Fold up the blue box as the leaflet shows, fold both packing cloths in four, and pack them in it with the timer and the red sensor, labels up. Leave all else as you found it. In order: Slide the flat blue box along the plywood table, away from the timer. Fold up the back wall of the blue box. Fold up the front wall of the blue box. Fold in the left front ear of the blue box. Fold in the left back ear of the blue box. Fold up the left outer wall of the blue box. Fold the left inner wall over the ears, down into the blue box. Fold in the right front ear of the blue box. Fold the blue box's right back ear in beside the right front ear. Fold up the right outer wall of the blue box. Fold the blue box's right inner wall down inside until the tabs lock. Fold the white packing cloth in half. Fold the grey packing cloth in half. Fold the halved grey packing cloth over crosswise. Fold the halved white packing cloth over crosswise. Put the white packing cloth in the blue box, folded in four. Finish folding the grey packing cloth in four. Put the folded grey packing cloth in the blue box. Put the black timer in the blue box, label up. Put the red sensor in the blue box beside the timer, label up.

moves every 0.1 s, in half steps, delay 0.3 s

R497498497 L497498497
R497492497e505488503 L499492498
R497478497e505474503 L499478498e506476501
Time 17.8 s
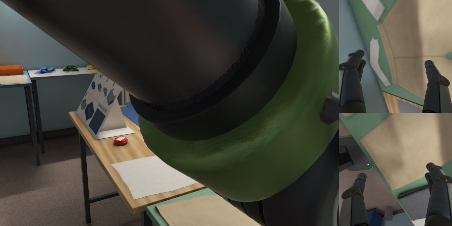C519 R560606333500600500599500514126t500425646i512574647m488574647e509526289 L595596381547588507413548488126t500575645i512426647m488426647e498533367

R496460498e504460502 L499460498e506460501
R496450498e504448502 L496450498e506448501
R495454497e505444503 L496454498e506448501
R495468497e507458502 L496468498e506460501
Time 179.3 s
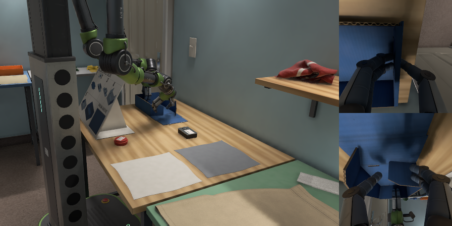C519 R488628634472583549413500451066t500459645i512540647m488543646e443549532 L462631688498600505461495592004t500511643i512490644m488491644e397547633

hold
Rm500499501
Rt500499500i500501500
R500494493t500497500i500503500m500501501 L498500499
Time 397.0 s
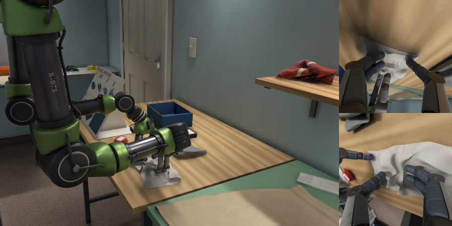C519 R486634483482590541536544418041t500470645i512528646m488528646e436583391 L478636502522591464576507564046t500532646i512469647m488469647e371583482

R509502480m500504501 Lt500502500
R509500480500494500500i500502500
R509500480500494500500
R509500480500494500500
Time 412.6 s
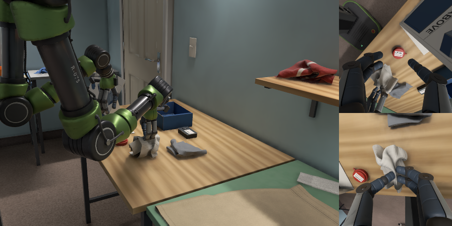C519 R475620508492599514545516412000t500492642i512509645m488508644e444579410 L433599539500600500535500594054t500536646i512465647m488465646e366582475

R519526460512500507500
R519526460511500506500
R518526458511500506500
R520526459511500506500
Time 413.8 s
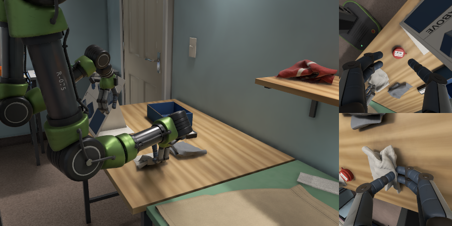C519 R486632487482592535543539418000t500492642i512509645m488508644e440582396 L433599539500600500535500594054t500536646i512465647m488465646e366582475

hold
hold
hold
R494478511493500496500
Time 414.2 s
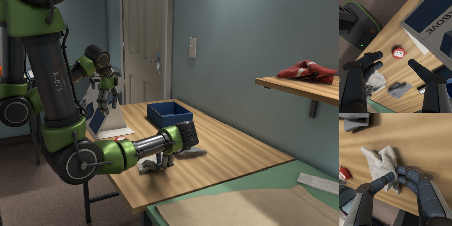C519 R489634482480591538542543420000t500492642i512509645m488508644e440582394 L433599539500600500535500594054t500536646i512465647m488465646e366582475

R490460522486500492500
R486444534481500490500
R484444537479500489500
R483444541481500490500
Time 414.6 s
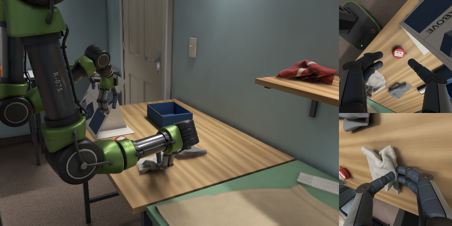C519 R488630484482593533543537418000t500492642i512509645m488508644e440582395 L433599539500600500535500594054t500536646i512465647m488465646e366582475

R484444542482500490500
R483446543484500491500
R482446545486500492500
R480450546486500492500
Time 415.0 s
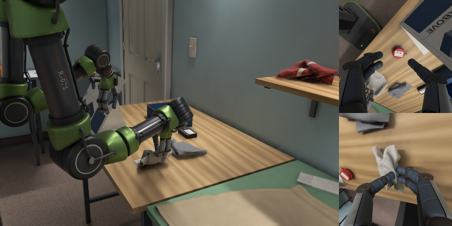C519 R486622490488596523545526414000t500492642i512509645m488508644e442582399 L433599539500600500535500594054t500536646i512465647m488465646e366582475

R481450547486500492500
R479454548486500492500
R480456550486500492500
R479460552488502493500
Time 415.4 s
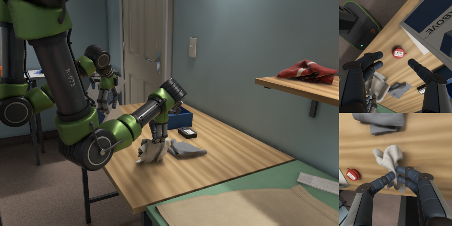C519 R483614498492599515546517413000t500492642i512509645m488508644e445580406 L433599539500600500535500594054t500536646i512465647m488465646e366582475

R479462552489504494500
R478466554491504495500
R475468555491504495500
R476470557491504495500
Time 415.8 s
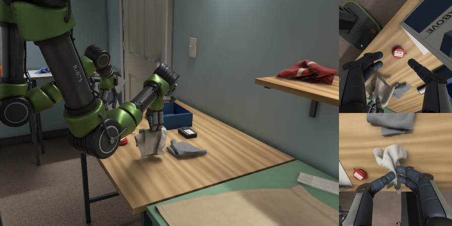C519 R479606508497600506545507411000t500492642i512509645m488508644e448577416 L433599539500600500535500594054t500536646i512465647m488465646e366582475

R477472556491502495500
R484480539
Rm500487494
hold
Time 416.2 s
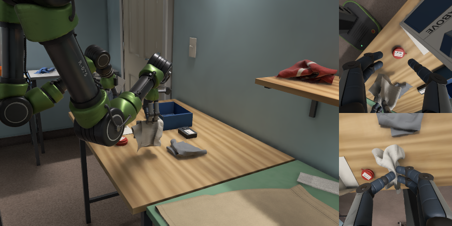C519 R476601518499600501543501410000t500492642i512509645m488509644e449573425 L433599539500600500535500594054t500536646i512465647m488465646e366582475

hold
R499498497
hold
hold
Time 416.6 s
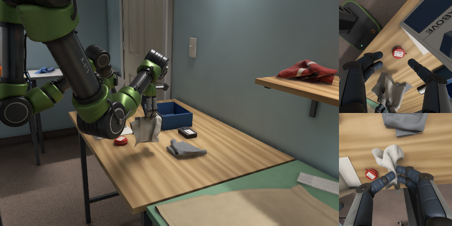C519 R475601519500600500544500410000t500492642i512509645m488508644e449572428 L433599539500600500535500594054t500536646i512465647m488465646e366582475

hold
hold
hold
hold
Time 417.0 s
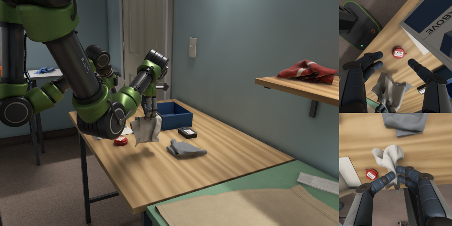C519 R475601519500600500544500410000t500492642i512509645m488508644e449572428 L433599539500600500535500594054t500536646i512465647m488465646e366582475

hold
hold
hold
hold
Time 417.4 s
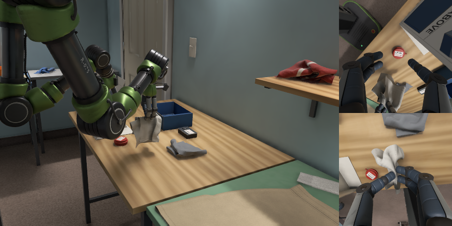C519 R475601519500600500544500410000t500492642i512509645m488508644e449572428 L433599539500600500535500594054t500536646i512465647m488465646e366582475

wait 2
R499490497e500492500 L499492497e502492501
R499480497e500480500 L499480497e502482501
R499464497e500466500 L499464497e502466501
R499452497e499454502 L499450497e504456502
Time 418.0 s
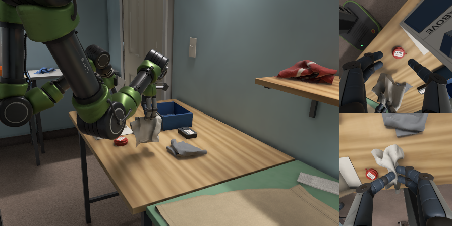C519 R475601519500600500544500410000t500492642i512509645m488508644e449572428 L433599539500600500535500594054t500536646i512465647m488465646e366581475

R499438497e501448503 L499438497e506450506
R498436499e501446503 L499438497e506448506
R498438499e501446503 L499438497e506448506
R499446497e499446502 L498446499e504448502
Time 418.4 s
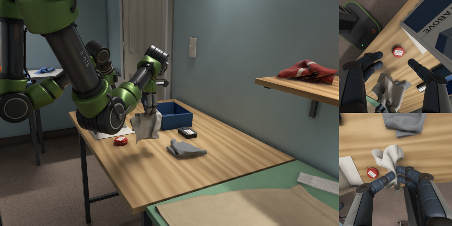C519 R475595519500600500544500410000t500492642i512509645m488508644e449565428 L433593539500600500535500594054t500536646i512465647m488465646e366575475

R499448497e500448500 L498446499e502448501
R499446497e500448500 L499446497e502448501
R499446497e500448500 L499444497e504448502
R499448497e500448500 L499448497e502448501
